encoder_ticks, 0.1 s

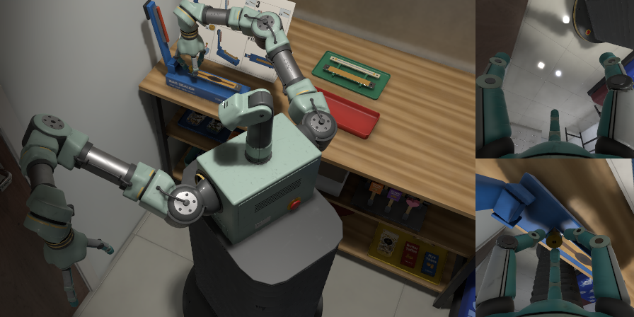R joints 104 18 -112 59 -100 100 -36, 629 -158 879, 0 0 -100, -74 -67 1, 35, tips 0 -26 146, 23 12 146, -21 13 146. L joints 116 31 45 124 10 125 58, 47 504 1051, 0 0 -100, 0 -100 0, 142, tips 0 82 147, 71 -41 147, -71 -41 147. Torso joints 242. Camera -587 496 2187, 49 -34 -80, -57 -82 1
3232,2253,779,2720,906,3181,1641,35,0,-26,146,23,12,146,-21,13,146,3371,2401,2555,3463,2157,3473,2709,142,0,82,147,71,-41,147,-71,-41,147,242

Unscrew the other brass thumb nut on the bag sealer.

3225,2255,793,2717,892,3192,2000,38,0,-27,146,23,12,146,-23,14,147,3371,2401,2555,3463,2157,3473,2709,142,0,82,147,71,-41,147,-71,-41,147,242
